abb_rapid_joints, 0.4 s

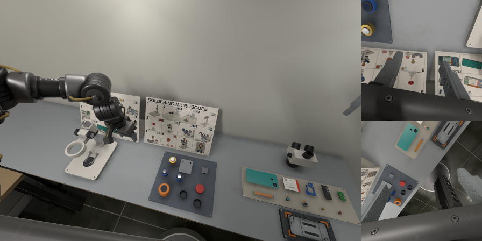R joints 159 51 -138 121 -82 38 -166, 390 -409 1371, 0 0 -100, -77 -64 0, 110. L joints 91 44 -108 113 -70 -13 142, 494 294 1067, 14 -2 -99, 26 97 2, 59. Torso joints 934. Base. Head 7 48. Camera 128 9 1628, 66 8 -75, 12 -99 0
T_ROB_R: MoveAbsJ [158.8,51.3,-137.9,120.6,-82.5,37.8,-165.6], vmax, fine, tool0;
T_ROB_R: g_MoveTo 110.0;
T_ROB_L: MoveAbsJ [91.5,44.2,-108.1,113.0,-69.6,-12.9,142.0], vmax, fine, tool0;
T_ROB_L: g_MoveTo 59.5;
Set_torso [934.0];
Set_base [0.0,0.0,0.0];
Set_head [6.8,48.5];

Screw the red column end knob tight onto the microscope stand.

T_ROB_R: MoveAbsJ [159.0,51.2,-137.8,120.5,-82.6,38.1,-165.7], vmax, fine, tool0;
T_ROB_L: MoveAbsJ [86.2,29.6,-108.8,113.3,-70.3,-17.1,154.3], vmax, fine, tool0;
Set_torso [932.4];
